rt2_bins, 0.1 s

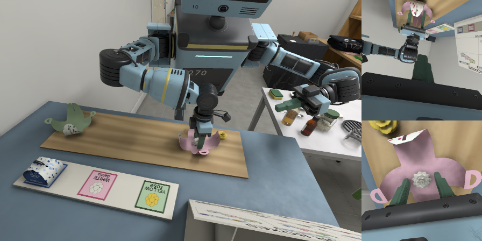R 458 -101 28, 0 0 -100, 100 1 0, 54. L 501 147 217, 0 -94 -34, 100 -1 1, 0. Base. Camera 923 -263 534, -75 14 -64, 12 99 7

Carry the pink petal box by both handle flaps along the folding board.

0 128 128 137 128 129 128 37 128 128 128 128 128 128 254 128 128 128
